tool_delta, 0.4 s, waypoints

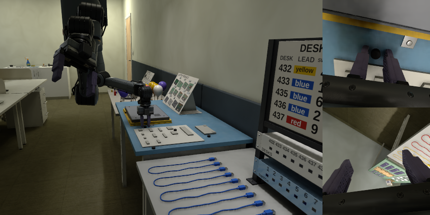R -234 101 637, 8 74 -67, 61 49 62, 94. L -94 473 1396, 0 100 0, 96 0 28, 30. Base. Camera 490, 0 25 97, 100 -1 0

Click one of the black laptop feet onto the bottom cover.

R500500500 L500499500500500500484 B500500500
